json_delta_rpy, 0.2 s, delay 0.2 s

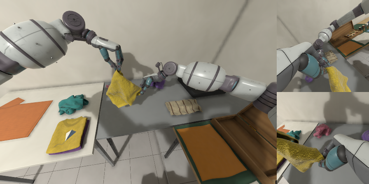R 699 -121 970, -42 61 -67, 91 27 -32, 0, tips 22 46 154, 31 63 155, 5 56 153. L 704 18 1172, -13 -22 -97, 7 97 -23, 0, tips 21 -49 153, 32 -65 156, 7 -55 151. Base. Head -10 42. Camera 213 -14 1415, 73 -13 -67, -17 -98 0

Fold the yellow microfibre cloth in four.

{"right": {"position": {"x": 3.5, "y": -10.8, "z": 10.4}, "rotation": {"roll": -0.7, "pitch": -2.0, "yaw": -1.4}}, "left": {"position": {"x": 1.4, "y": 5.4, "z": -4.8}, "rotation": {"roll": 1.7, "pitch": 1.1, "yaw": 6.9}}}
